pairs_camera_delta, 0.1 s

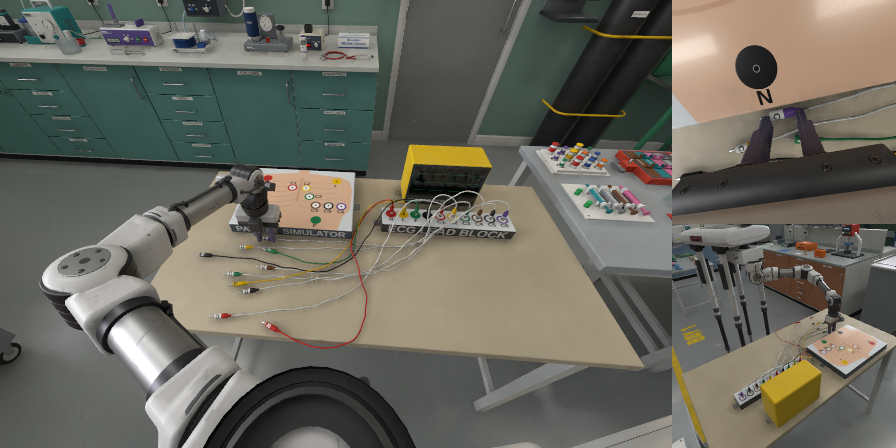R -210 41 823, 2 67 75, 100 4 -6, 30. Base. Camera 1475, 0 -68 -74

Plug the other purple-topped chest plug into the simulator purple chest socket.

position x=-1 y=+7 z=-6 rotation rx=-0.1 ry=+0.1 rz=+0.0 grip=-2 | base forward=+0 left=+0 turn_left=+0.0
